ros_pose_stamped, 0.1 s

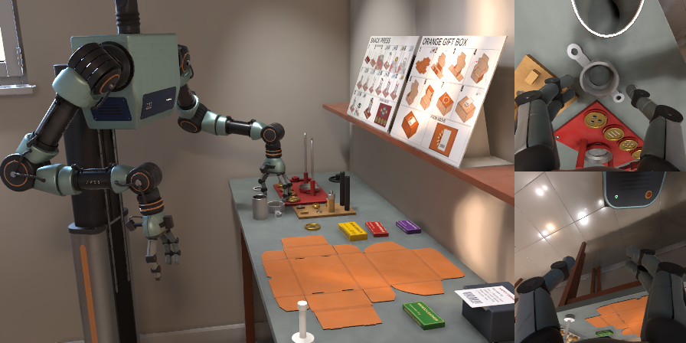R 215 -249 81, 14 0 -99, 0 100 0, 74, tips 0 -46 145, 12 45 147, -12 45 147. L 354 444 61, 0 0 -100, -92 40 0, 76, tips 0 47 146, 12 -46 147, -12 -46 147. Base. Camera 765 -1404 645, -24 94 -25, 97 24 -4
right_pose: {position: {x: 0.2153, y: -0.2493, z: 0.0807}, orientation: {x: 0.001, y: 0.998, z: 0.001, w: 0.070}}
right_gripper: {position: 0.0739}
right_thumb: {thumb_x: 0.0000, thumb_y: -0.0461, thumb_z: 0.1452}
right_index: {index_x: 0.0115, index_y: 0.0450, index_z: 0.1467}
right_middle: {middle_x: -0.0115, middle_y: 0.0449, middle_z: 0.1467}
left_pose: {position: {x: 0.3537, y: 0.4441, z: 0.0612}, orientation: {x: 0.547, y: -0.837, z: -0.002, w: 0.000}}
left_gripper: {position: 0.0758}
left_thumb: {thumb_x: 0.0000, thumb_y: 0.0470, thumb_z: 0.1457}
left_index: {index_x: 0.0115, index_y: -0.0459, index_z: 0.1469}
left_middle: {middle_x: -0.0115, middle_y: -0.0458, middle_z: 0.1469}
base: {forward: 0.0000, left: 0.0000, turn_left: 0.000}

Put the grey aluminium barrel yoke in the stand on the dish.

right_pose: {position: {x: 0.2154, y: -0.2491, z: 0.0807}, orientation: {x: 0.001, y: 0.998, z: 0.001, w: 0.070}}
right_gripper: {position: 0.0744}
right_thumb: {thumb_x: 0.0000, thumb_y: -0.0463, thumb_z: 0.1452}
right_index: {index_x: 0.0115, index_y: 0.0453, index_z: 0.1468}
right_middle: {middle_x: -0.0115, middle_y: 0.0452, middle_z: 0.1467}
left_pose: {position: {x: 0.3539, y: 0.4438, z: 0.0563}, orientation: {x: 0.558, y: -0.830, z: 0.001, w: -0.002}}
left_gripper: {position: 0.0761}
left_thumb: {thumb_x: 0.0000, thumb_y: 0.0473, thumb_z: 0.1460}
left_index: {index_x: 0.0115, index_y: -0.0462, index_z: 0.1469}
left_middle: {middle_x: -0.0115, middle_y: -0.0462, middle_z: 0.1469}
base: {forward: -0.0001, left: -0.0001, turn_left: 0.000}
